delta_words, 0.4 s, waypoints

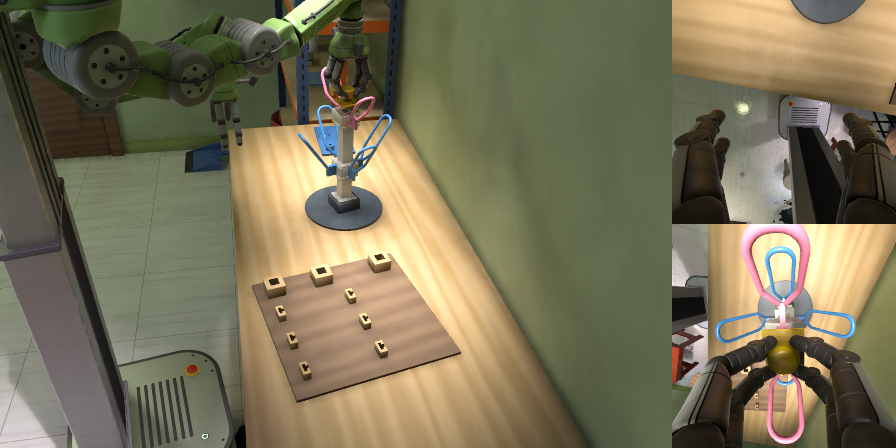R 37 585 1372, -1 100 -2, 90 2 43, 12, tips 18 -15 146, 18 14 145, -18 14 145, -18 -14 145. L -273 691 1371, 0 100 0, 33 0 -94, 126, tips 18 74 147, 18 -74 147, -18 -74 147, -18 74 147. Base. Camera 1737, 1 59 81, 100 -1 0

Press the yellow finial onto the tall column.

R down 3 tipaway 0 close 12t499507497i501490496m501490496r501509496 L away 1 tipaway 0 B500500500
